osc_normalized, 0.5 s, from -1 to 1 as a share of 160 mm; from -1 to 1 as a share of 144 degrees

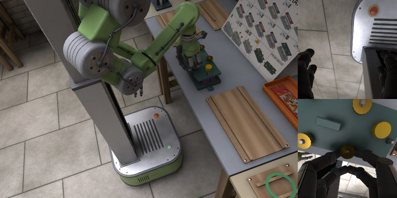R 296 -102 879, 0 0 -100, 29 -96 0, 20, tips 17 -18 146, 18 18 145, -18 5 141, -18 -5 141. L 66 215 526, -24 12 -96, -2 -99 -12, 126, tips 18 74 147, 18 -74 147, -18 -74 147, -18 74 147. Base. Camera 22 -769 1601, 7 62 -78, 94 -29 -15

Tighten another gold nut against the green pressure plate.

[0.024, 0.091, -0.004, -0.001, 0.002, -0.329, 0.93, 0.000, -0.052, 0.033, 0.000, 0.072, 0.052, 0.000, 0.071, 0.046, 0.000, -0.071, 0.046, 0.000, 0.000, 0.000, 0.000, 0.000, 0.000, -1.00, 0.000, 0.000, 0.000, 0.000, 0.000, 0.000, 0.000, 0.000, 0.000, 0.000, 0.000, 0.000, 0.000, 0.000, 0.000]
